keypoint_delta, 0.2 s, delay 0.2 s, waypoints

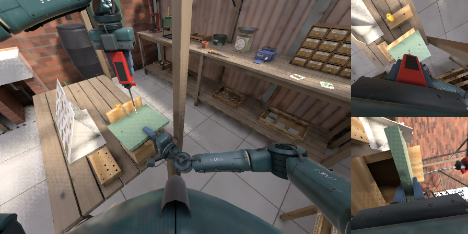R -124 420 347, -73 0 68, -1 -100 -1, 18. L -177 188 421, 1 100 -1, 100 -1 2, 42. Base. Head 0 44. Camera 631, 0 70 72, 100 0 0

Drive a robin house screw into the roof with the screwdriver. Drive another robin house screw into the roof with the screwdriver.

R499501500500482501500517501 L487499481490501500510500500 B500500500
